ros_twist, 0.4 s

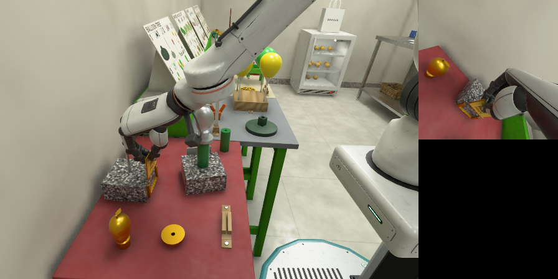R 695 -70 138, 7 -35 -93, 99 -4 9, 0, tips 22 57 177, 34 77 178, 10 76 178, -14 61 80, -31 59 73. Base. Camera 553 452 506, -3 -85 -52, -100 1 4

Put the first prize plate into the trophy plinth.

twist: {linear: {x: 0.005, y: 0.005, z: -0.015}, angular: {x: -0.04, y: 0.02, z: 0.10}}
gripper: {position: 0.000}
thumb: {thumb_x: 0.000, thumb_y: 0.000, thumb_z: 0.000}
index: {index_x: 0.000, index_y: 0.000, index_z: 0.000}
middle: {middle_x: 0.000, middle_y: 0.000, middle_z: 0.000}
ring: {ring_x: 0.000, ring_y: 0.000, ring_z: 0.000}
little: {little_x: 0.000, little_y: 0.000, little_z: 0.000}
cmd_vel: {linear: {x: 0.000, y: 0.000}, angular: {z: 0.000}}
